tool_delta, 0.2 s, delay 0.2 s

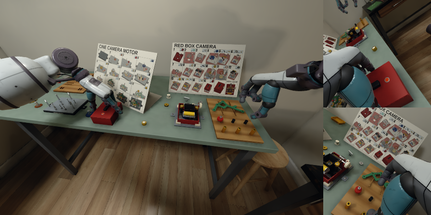R 318 278 346, -10 99 4, 2 -4 100, 41, tips 22 15 149, 22 99 148, 8 55 93. L -267 381 451, 1 100 0, -99 1 15, 82, tips 21 11 152, 21 -127 154, 8 -54 93. Base. Head 9 39. Camera 421, 0 63 78, 100 0 0

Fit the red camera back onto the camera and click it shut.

R500500500500500500483t502514484i503489487m500500500 L500500503500500500499t500499500i500501500m500500500 B500500500 E500500
